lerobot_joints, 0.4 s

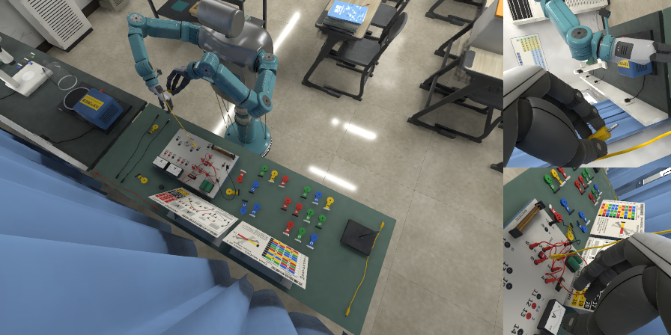R joints 123 50 -115 108 114 -41 -42, 490 -151 352, 34 -3 -94, 9 100 0, 26, tips 15 26 124, 24 67 125, 6 67 125. L joints 102 27 -46 95 92 -74 -57, 497 33 614, 77 -28 -57, 35 94 0, 8, tips 14 -34 124, 25 -56 126, 6 -58 125. Torso joints 379. Base. Camera 864 718 1378, -30 -24 -92, -55 84 -5
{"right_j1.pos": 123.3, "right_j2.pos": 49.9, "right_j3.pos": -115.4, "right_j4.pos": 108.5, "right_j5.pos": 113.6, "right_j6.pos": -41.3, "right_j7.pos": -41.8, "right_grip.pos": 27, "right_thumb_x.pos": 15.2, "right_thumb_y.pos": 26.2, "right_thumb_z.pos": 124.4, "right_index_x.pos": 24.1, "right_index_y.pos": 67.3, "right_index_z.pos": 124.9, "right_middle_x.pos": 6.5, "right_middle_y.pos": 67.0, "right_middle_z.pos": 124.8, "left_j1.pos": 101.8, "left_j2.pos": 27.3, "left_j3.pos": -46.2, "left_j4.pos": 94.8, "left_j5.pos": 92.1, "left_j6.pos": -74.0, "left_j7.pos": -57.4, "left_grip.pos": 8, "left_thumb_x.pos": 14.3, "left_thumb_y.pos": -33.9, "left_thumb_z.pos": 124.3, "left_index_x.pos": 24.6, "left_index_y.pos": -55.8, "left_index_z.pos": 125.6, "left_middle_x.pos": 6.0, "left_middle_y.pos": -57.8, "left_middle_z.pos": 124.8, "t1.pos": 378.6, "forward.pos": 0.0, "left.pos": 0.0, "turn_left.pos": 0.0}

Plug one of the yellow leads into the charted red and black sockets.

{"right_j1.pos": 123.3, "right_j2.pos": 49.7, "right_j3.pos": -115.4, "right_j4.pos": 108.5, "right_j5.pos": 113.6, "right_j6.pos": -41.2, "right_j7.pos": -41.7, "right_grip.pos": 27, "right_thumb_x.pos": 15.2, "right_thumb_y.pos": 26.2, "right_thumb_z.pos": 124.4, "right_index_x.pos": 24.1, "right_index_y.pos": 67.3, "right_index_z.pos": 124.9, "right_middle_x.pos": 6.5, "right_middle_y.pos": 67.0, "right_middle_z.pos": 124.8, "left_j1.pos": 101.7, "left_j2.pos": 27.5, "left_j3.pos": -46.1, "left_j4.pos": 94.9, "left_j5.pos": 92.2, "left_j6.pos": -74.0, "left_j7.pos": -57.4, "left_grip.pos": 0, "left_thumb_x.pos": 15.8, "left_thumb_y.pos": -44.7, "left_thumb_z.pos": 120.9, "left_index_x.pos": 23.3, "left_index_y.pos": -50.0, "left_index_z.pos": 123.6, "left_middle_x.pos": 5.6, "left_middle_y.pos": -53.9, "left_middle_z.pos": 123.3, "t1.pos": 378.6, "forward.pos": 17.8, "left.pos": -111.3, "turn_left.pos": 2.1}
